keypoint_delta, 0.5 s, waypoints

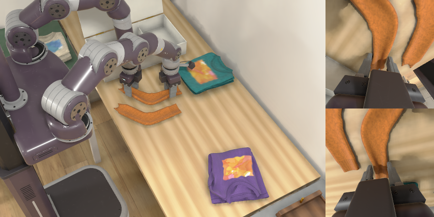R 29 1289 1142, -1 100 -1, -41 1 91, 42. L -134 1289 1148, 0 100 0, -49 0 -87, 45. Base. Camera 1313, 0 78 63, 100 0 0

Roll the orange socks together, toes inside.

R500509499498501507502500499 L500509500500501501500501501
